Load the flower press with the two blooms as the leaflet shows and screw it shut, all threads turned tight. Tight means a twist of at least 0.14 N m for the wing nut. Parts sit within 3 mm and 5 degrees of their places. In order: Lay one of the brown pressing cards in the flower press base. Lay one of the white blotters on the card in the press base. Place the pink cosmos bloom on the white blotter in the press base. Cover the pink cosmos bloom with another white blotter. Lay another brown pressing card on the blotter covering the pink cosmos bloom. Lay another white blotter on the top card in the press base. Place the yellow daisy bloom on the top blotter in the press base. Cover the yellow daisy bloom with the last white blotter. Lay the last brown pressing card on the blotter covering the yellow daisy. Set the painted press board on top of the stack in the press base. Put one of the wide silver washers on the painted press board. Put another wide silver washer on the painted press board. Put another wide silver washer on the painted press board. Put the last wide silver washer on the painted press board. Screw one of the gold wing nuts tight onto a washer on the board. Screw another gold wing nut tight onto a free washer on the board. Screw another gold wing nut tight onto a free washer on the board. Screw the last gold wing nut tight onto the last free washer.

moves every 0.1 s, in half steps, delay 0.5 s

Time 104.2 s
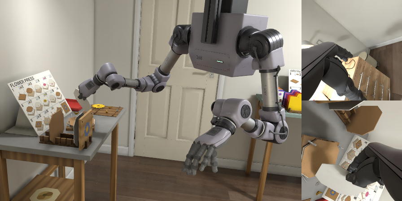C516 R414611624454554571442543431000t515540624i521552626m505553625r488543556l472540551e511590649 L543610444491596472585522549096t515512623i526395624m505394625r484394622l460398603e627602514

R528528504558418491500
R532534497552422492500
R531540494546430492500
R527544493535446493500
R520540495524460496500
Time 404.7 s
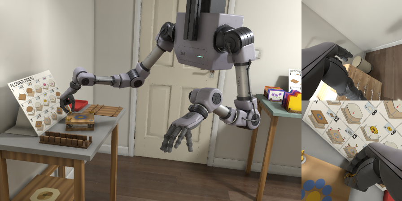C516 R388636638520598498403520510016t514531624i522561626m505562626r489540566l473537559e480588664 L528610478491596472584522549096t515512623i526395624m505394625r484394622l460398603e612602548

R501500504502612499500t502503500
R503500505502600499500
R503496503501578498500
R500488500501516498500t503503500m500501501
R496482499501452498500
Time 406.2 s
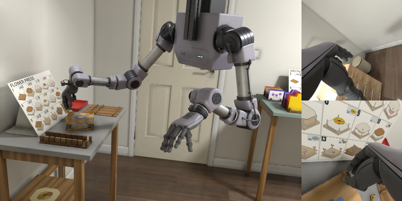C516 R387631638514598486432520570013t515533624i522561626m505561626r489540566l473537559e476588651 L528610478491596472584522549096t515512623i526395624m505394625r484394622l460398603e612602548

R505500497498392499500
R505500497499392498500
R506500500499394498500
R504498501497396497500
R505498504499394498500
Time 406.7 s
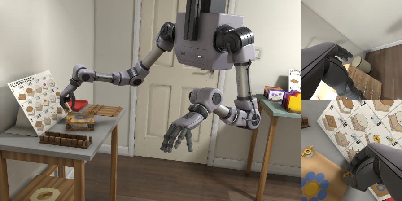C516 R389632638520598505404520481014t515533624i522561626m505561626r489540566l473537559e479587667 L528610478491596472584522549096t515512623i526395624m505394625r484394622l460398603e612602548

R503498503498400499500
R504500501498436499500
hold
hold
R500500500
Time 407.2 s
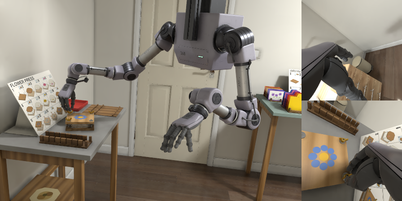C516 R390632638506598520469521407014t515533624i522561626m505561626r489540566l473537559e471579670 L529610478491596472584522549096t515512623i526395624m505394625r484394622l460398603e612602548

R499502498500502500500
R500514500500510500500
R502524501501524498500
R500524500501554498500
R497514497500582500500
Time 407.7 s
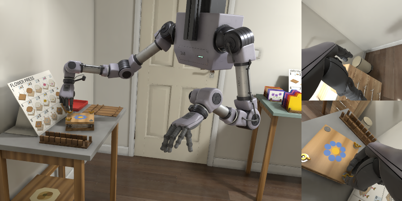C516 R390632639499598520506520402014t515533624i522561626m505561626r489540566l473537559e465575664 L529610478491596472584522549096t515512623i526395624m505394625r484394622l460398603e612602548

R494506498501602502500
R494502500501608502500m500499499
R494502500499614502500
R494502500499614502500
R495500503500606500500
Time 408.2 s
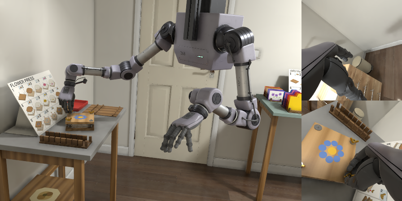C516 R390635638505598520479520404014t515532624i522561626m505562626r489540566l473537559e467577665 L528610478491596472584522549096t515512623i526395624m505394625r484394622l460398603e612602548

R495500503500596500500
R497500503502578501500t501501501
R498500501502558501500
R498500501500534500500t501501500
hold
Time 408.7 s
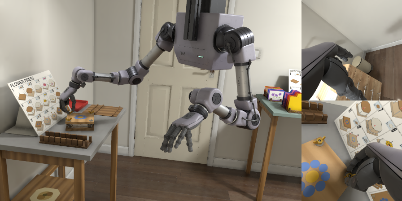C516 R389636638519598508409520463015t514532624i522561626m505562625r489540566l473537559e478585669 L529610478491596472584522549096t515512623i526395624m505394625r484394622l460398603e612602548

R500500500502502501500t502502499m500498500
Rt502503499
R500500500500500500500
hold
Rt502503499
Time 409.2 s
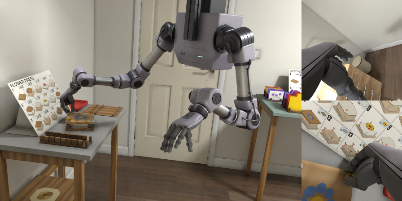C516 R388636638520598497403520515016t514531625i522561626m505562625r489540566l473537559e480589662 L528610478491596472584522549096t515512623i526395624m505394625r484394622l460398603e612602548

R500500500500498500500t502502499i500501500m500499499
R499502498500490500500t502500499i500503500m500502499
R497504495501480498500t502502499i500502499m500500499
R494506490500474494500t502498500i500504500m500504500
R493506488498470485500t502499500i500502500
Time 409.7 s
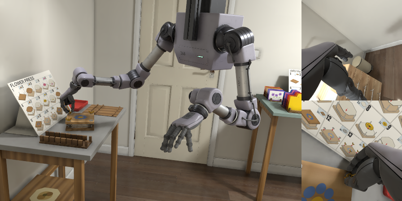C516 R388636638520598497403520515015t515531625i522561626m505562626r489540566l473537559e480589662 L528610478491596472584522549096t515512623i526395624m505394625r484394622l460398603e612602548

R493510488499472475500t502496500i500505501m500506501
R493510490502478469500t501494500i501505500m500506501
R494512490503484468500m500507501
R500510492504490472500t501496500m500507501
R501504496503494482500m500502500
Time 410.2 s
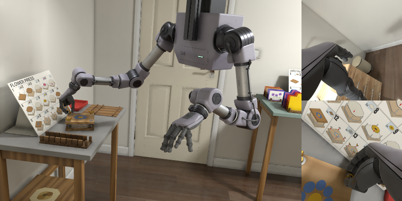C516 R388637637523597500403523500020t515529624i522564625m505564625r489540566l473537559e479588661 L529610478491596472585522549096t515512623i526395624m505394625r484394622l460398603e612602548

Rt499500500
Rt499502500m500499500
hold
Ri500498500m500498500
R498500501t499504500i500497500m500496500
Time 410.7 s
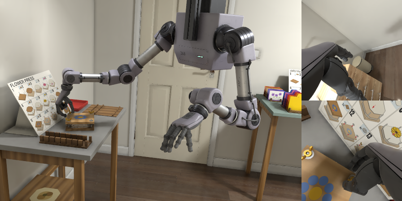C516 R388639635546588507413547486034t516522624i523570625m505571625r489540566l473537559e467580650 L528610478491596472584522549096t515512623i526395624m505394625r484394622l460398603e612602548

R496500501t500506499i500496499m500497499r500500499l500500499
Rt501516496i499492498m500493497r500500497l500500498
Rt502526491i499488496m500489495l500500497
Rt503530489i499488496m500488495r500500497
Ri499487496m500487495r500500497l500500498
Rt502525491i499487496l500500498
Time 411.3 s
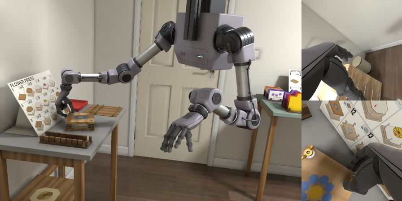C516 R388639635548588508414548485029t515524624i522568625m505568625r489540566l473537559e465579649 L528610478491596472584522549096t515512623i526395624m505394625r484394622l460398603e612602548

Ri499487496m500486495r500500497l500500498
Ri499487496m500486495r500500497l500500498
Rl500501498
Rr500501497l500501498
Rl500501498
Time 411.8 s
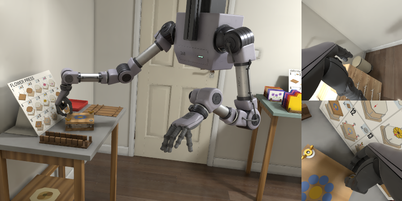C516 R387639635547588508413548485018t516531623i522564624m505566624r489540562l473537556e465579648 L529610478491596472584522549096t515512623i526395624m505394625r484394622l460398603e612602548

Rl500501498
Rr500501499
Rr500501499l500501499
Rr500502499l500501499
hold
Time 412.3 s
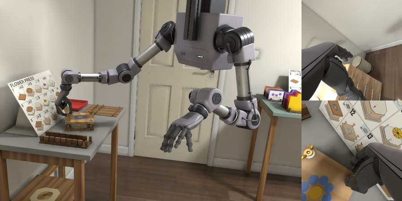C516 R387639635547588508413547485018t516531623i522563624m505565624r488541558l473538553e465579649 L528610478491596472584522549096t515512623i526395624m505394625r484394622l460398603e612602548

Rl500501500
hold
hold
hold
Rm500486494
hold
hold
Rt502524491
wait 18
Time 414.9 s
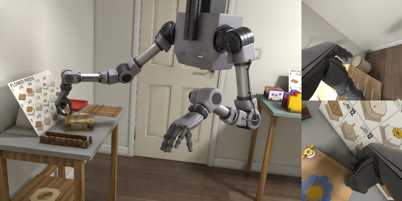C516 R387639635547588508413547485017t516531623i522563624m505564624r488543555l472540551e465579649 L528610478491596472584522549096t515512623i526395624m505394625r484394622l460398603e612602548

hold
Rt501524492
hold
hold
Rt502524491
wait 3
Rm500486493
hold
hold
Rt501518494i499491497m500489496
Rt500506498i500497499m500496499
Rt500499500i500501500m500501500
hold
Ri500501500m500502500
Rt500500499i500501500
Rt500498500i500503500m500503500
Rt500497500i500504500m500503500
Rt500497500m500502500
Rt500497500r500498503l500499503
R500498500i500501501m500501501r500497506l501498505
R502488501t500498501i500501501r500498507l501498506
R504478501m500502501r500498506l500498505
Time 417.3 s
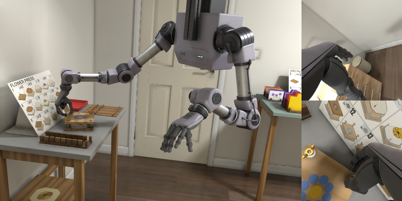C516 R387639635547588508414548485024t515528623i522566624m505567624r488543555l472540551e465578648 L528610478491596472584522549096t515512623i526395624m505394625r484394622l460398603e612602548

R504470501i500501500r500499505
R502470501l500500502
R500480500
R498492499l500500501
hold
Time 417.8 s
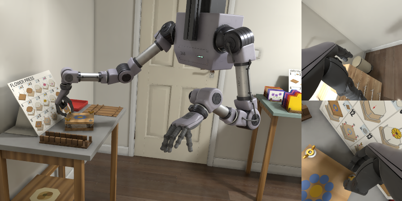C516 R387638635547588508414548485030t515524624i522569625m505569625r489541561l473538556e465578649 L528610478491596472584522549096t515512623i526395624m505394625r484394622l460398603e612602548

hold
R498512501500498500500t500502500i500499500m500498500
R494524500t500504500m500499500
R496528499t501511498i500495499m500495499r500501499l500500499
R498522499t500501500i500498500m500498500r500500501l500500501
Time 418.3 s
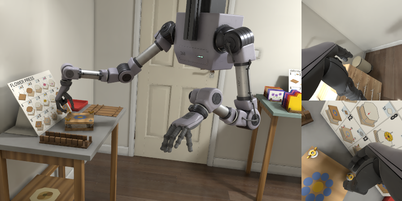C516 R388632635547588508413548485032t515523625i523570625m505570625r489540566l473538559e466579651 L528610478491596472584522549096t515512623i526395624m505394625r484394622l460398603e612602548

R500516500m500499500r500500501l500500501
R500510500r500500501l500500501
Rt500498500
R500502500t500499500
hold
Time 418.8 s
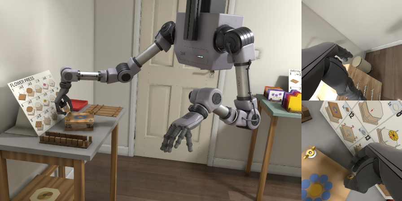C516 R387637635548588508414548485023t515529624i522567625m505567625r489540565l473537559e465578649 L528610478491596472584522549096t515512623i526395624m505394625r484394622l460398603e612602548

hold
Rt500502500i500499500m500499500
Ri500499500m500499500
R498500499t501509498i500496499m500496499r500500499l500500498
Rt500501500i500499500m500499500r500499500l500500499
Rt500502500r500499500
Rt501512497i500496499m500496499r500500498l500500499
Rt502523492i499490497m500491496r500500497l500500497
Rt502523492i499490497m500490496r500500497
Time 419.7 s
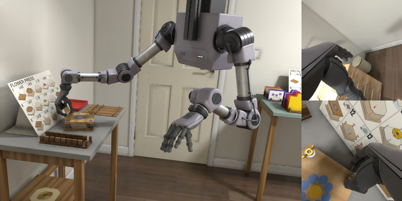C516 R387639635547588508414548485025t515527624i522567625m505567625r489540566l473537560e465578648 L528610478491596472584522549096t515512623i526395624m505394625r484394622l460398603e612602548

Rt502520494r500500497
Rt502517494i499493498m500492497r500500497l500500498
Rt502516495i500494498r500500497l500500498
Rt502519494i499493498m500491497r500500497l500500498
Rt503527490i499488497m500487495r500501497l500501498
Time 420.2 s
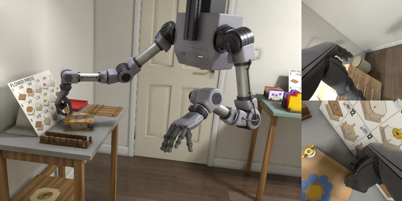C516 R387639635547588508414548485018t515531624i522563624m505564624r489540564l473538557e465578648 L529610478491596472584522549096t515512623i526395624m505394625r484394622l460398603e612602548

Rt504528489i499488496m500486494l500501498
Ri499487496m500485494r500501498l500501498
Rr500501498l500501498
hold
Rt504528488r500501499l500501499
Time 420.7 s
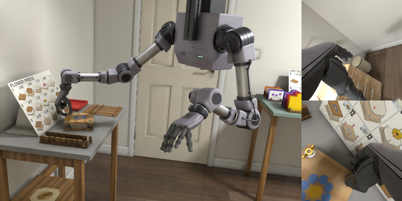C516 R387639635547588508413547484018t515531624i522563624m505564624r489540560l473537554e465578648 L528610478491596472584522549096t515512623i526395624m505394625r484394622l460398603e612602548

Rr500502499l500501499
hold
hold
hold
hold
hold
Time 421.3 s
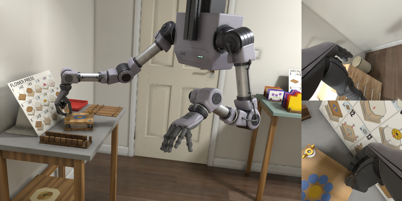C516 R387639635546588508413547484017t515532624i522562625m505564625r488541556l472539551e465578648 L528610478491596472584522549096t515512623i526395624m505394625r484394622l460398603e612602548

hold
Rt503527489
hold
hold
hold
hold
